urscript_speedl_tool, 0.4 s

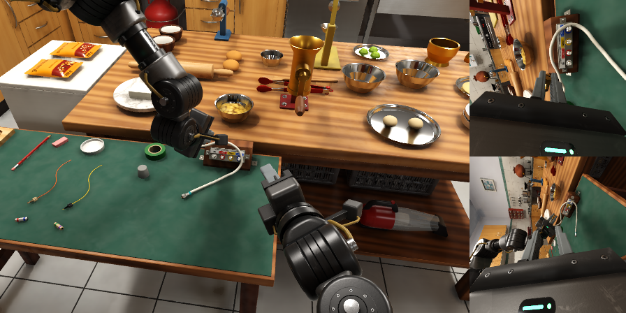R 73 426 433, -20 25 95, 38 91 -16, 30. L -61 558 731, 28 63 73, -41 76 -50, 11. Camera 683, 1 65 76, 100 -2 0

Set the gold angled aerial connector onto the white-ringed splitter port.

speedl(in_tool([0.000, 0.000, 0.000, 0.00, 0.00, 0.00]), a=5) # right
rq_move(185) # right
speedl(in_tool([-0.019, 0.002, 0.064, 0.11, -0.11, -0.09]), a=5) # left
rq_move(255) # left
